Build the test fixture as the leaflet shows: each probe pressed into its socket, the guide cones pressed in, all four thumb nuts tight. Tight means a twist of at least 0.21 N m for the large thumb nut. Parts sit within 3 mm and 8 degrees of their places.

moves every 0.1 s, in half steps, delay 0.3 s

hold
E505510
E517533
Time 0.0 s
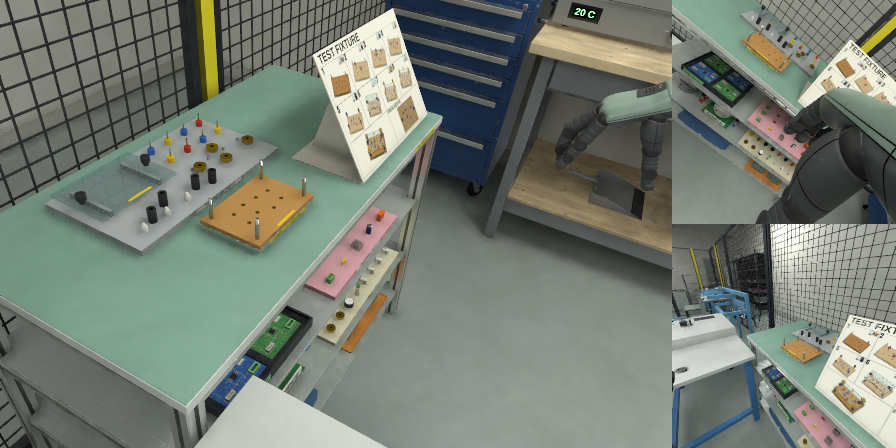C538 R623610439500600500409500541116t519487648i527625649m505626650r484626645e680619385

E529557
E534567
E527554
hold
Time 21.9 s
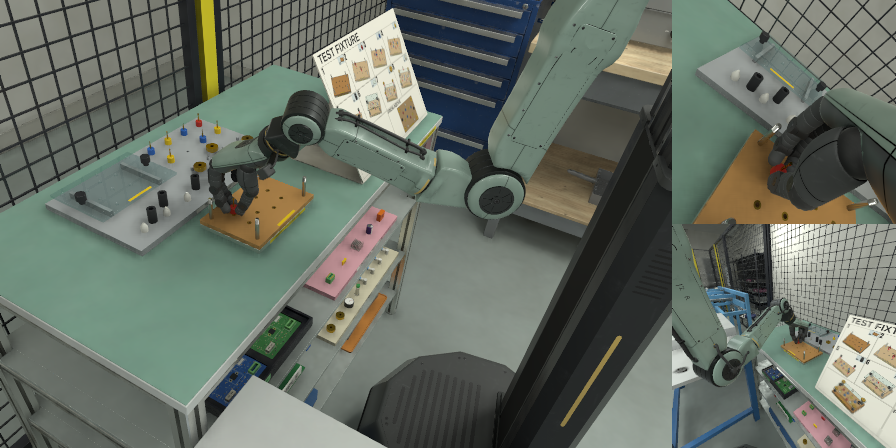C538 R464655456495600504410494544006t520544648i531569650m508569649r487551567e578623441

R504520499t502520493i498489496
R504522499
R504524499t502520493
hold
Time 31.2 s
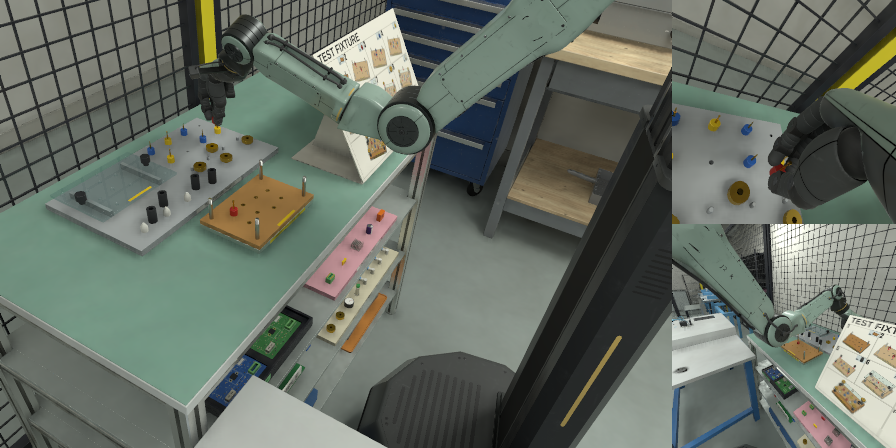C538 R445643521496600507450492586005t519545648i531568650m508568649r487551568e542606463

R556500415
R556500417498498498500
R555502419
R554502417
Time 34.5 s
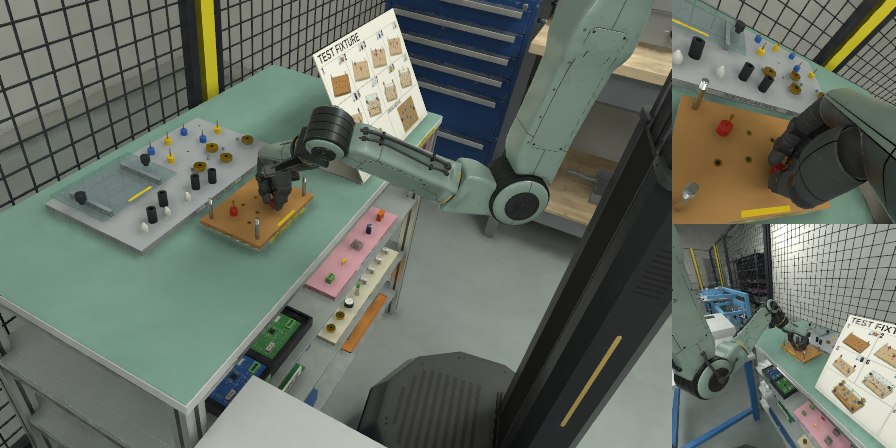C538 R483656464494600507448491585004t520545648i531568650m508568649r487552567e588624440

Rt503522491i497488495m499489495
Rt503521492
hold
hold
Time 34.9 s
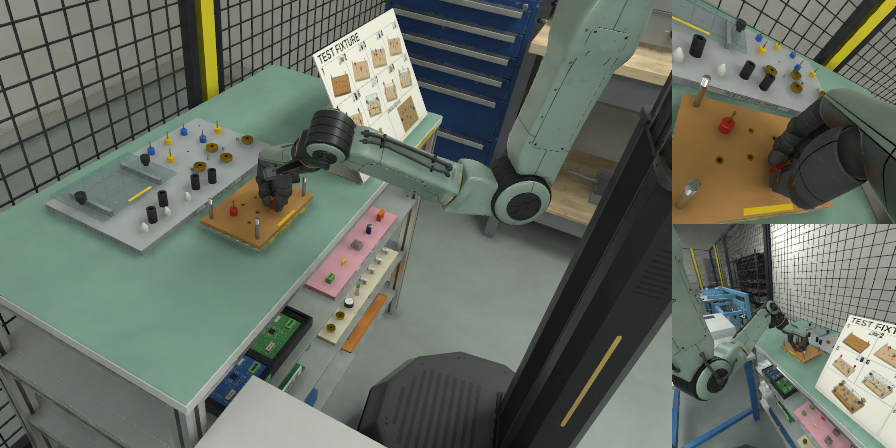C538 R483657464494600507448491585003t519546648i532569650m507568649r487552567e589624440

R502510500
R500504500t502516495i498490497m500492497
Rt500505498i499496499m500497499
R502504498t500500499i500501500m500501500
R502504498t500499500
Ri500501500m500501500
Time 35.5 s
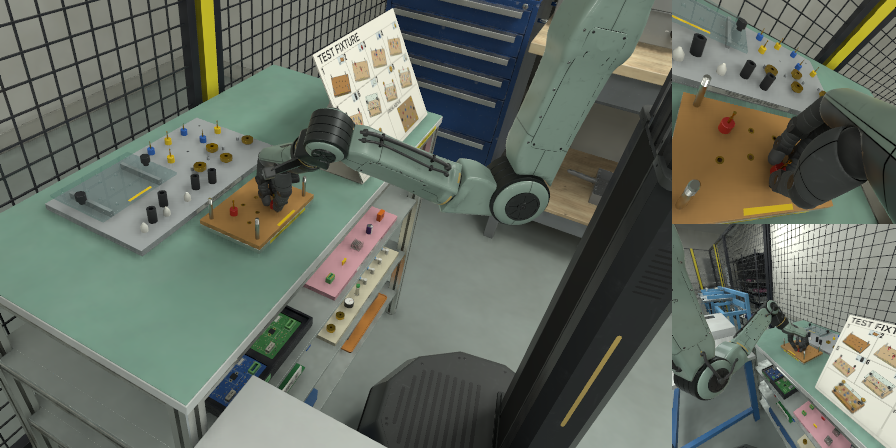C538 R483657464495600506448492585003t519546648i532570650m507568649r487552567e588624440

Rt500499500m500501500
Rt500496500i499502500m500503500
Rt500490500i499506499m500507499r500498504
Rt500486501i499508499m501510500r500497507
Rt500485501i499507499m501509500r500497508
Rt500487502i500502500m501503501r500499507
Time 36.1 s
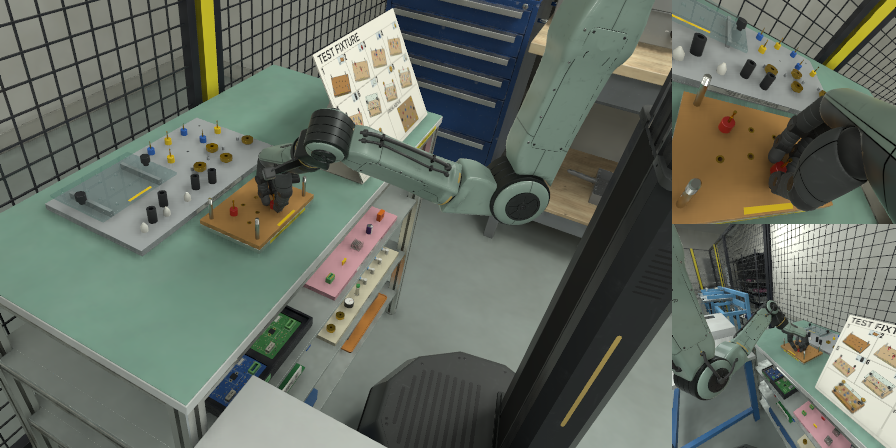C538 R483657464495600506448492585007t519545647i532572650m507570649r487552567e588624440

Rt500489502r500500505
Rm500498500
Rt500493502i500499500m500499500r500500502
hold
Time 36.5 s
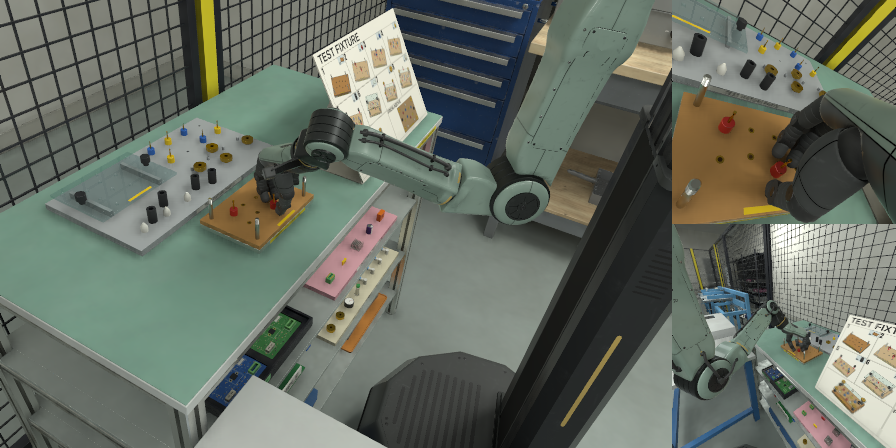C538 R483657464495600506448492585027t520534647i531580649m508580649r487548576e588624440

hold
Rt499495502
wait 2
Rt499495501
hold
Rt499496501
hold
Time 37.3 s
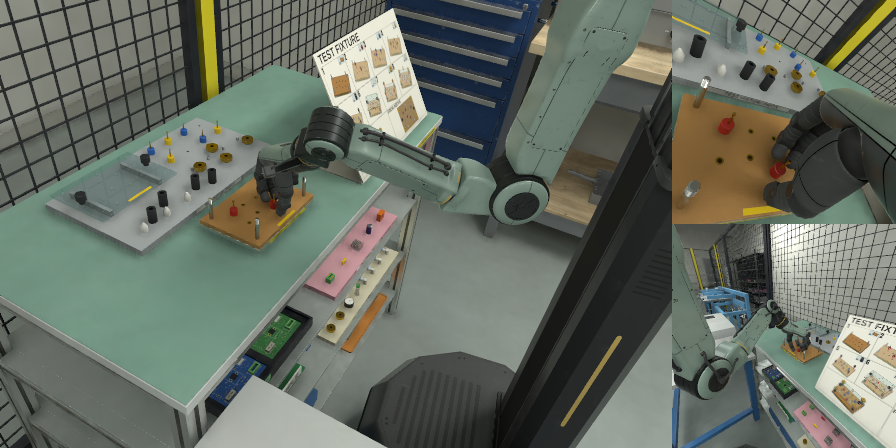C538 R483656464495600506448492585027t519533649i531579649m508579650r487549579e588624440

hold
R500488500t500496500
R498468502
R490446512t500501499
R479438528500504500500t500504499
R461458552500510500500
R445484569500512500500
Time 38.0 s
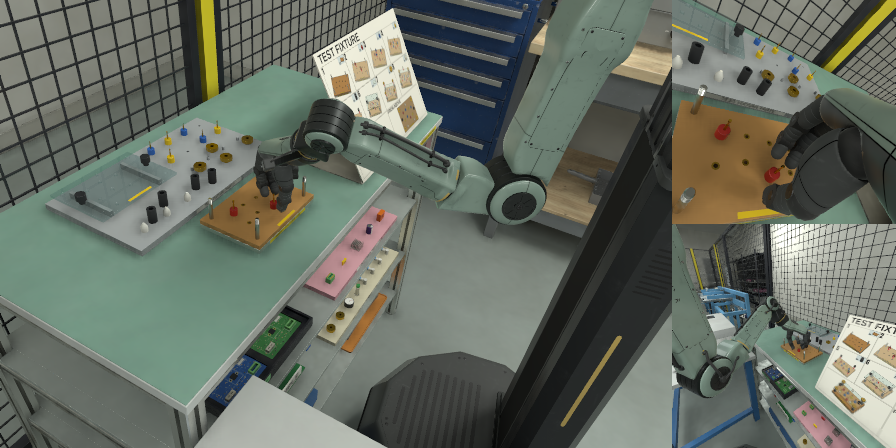C538 R482651464495600506448492585031t519529649i531579649m508579650r487549579e587624440

R439498576500514498500
R439502578500514498500
R439500578500514500500
R441500578500514502500
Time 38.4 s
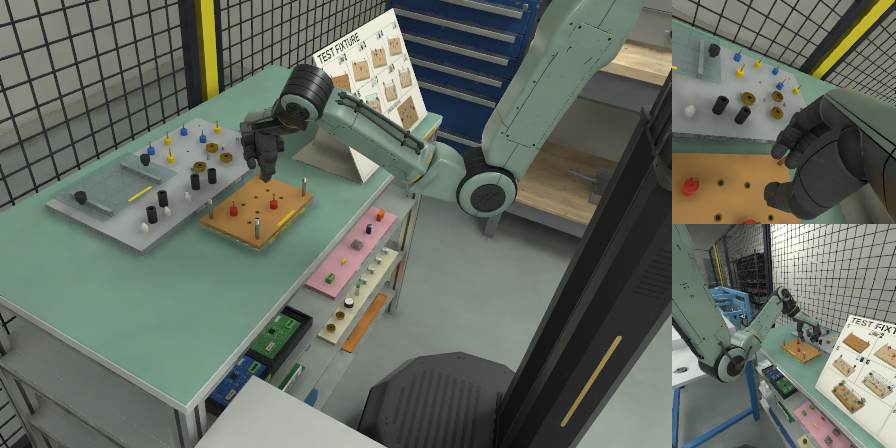C538 R473644476496600506454493589027t519533649i531579649m508579650r487549579e575622442

R439500578502514502500
R439502578502514500500
R439500578500512500500
R439500578500512502500
